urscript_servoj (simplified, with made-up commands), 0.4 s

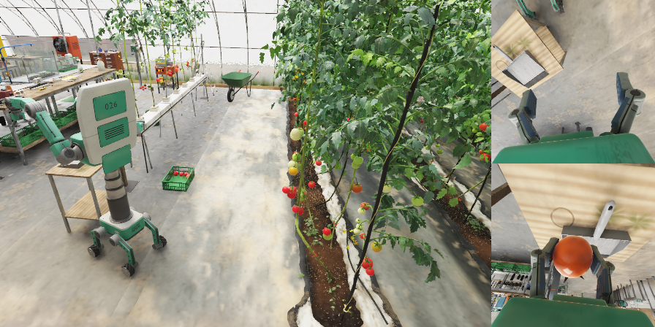R joints 65 53 115 119 -118 -85 48, 516 -268 875, 39 9 -92, -23 97 0, 48. L joints 147 -2 3 63 0 -84 4, 584 251 1176, 0 0 -100, 0 100 0, 116. Torso joints 255. Base. Camera -1888 1275 2020, 41 -78 -47, -88 -48 2
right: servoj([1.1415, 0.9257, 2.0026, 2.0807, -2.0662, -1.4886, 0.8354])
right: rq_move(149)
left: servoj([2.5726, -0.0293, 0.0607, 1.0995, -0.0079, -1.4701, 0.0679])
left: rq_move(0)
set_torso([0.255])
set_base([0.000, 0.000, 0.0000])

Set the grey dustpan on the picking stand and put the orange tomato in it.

right: servoj([1.1932, 0.6390, 1.9527, 1.7449, -2.0749, -1.5409, 0.7876])
right: rq_move(156)
left: servoj([2.5740, -0.0296, 0.0611, 1.1019, -0.0076, -1.4691, 0.0683])
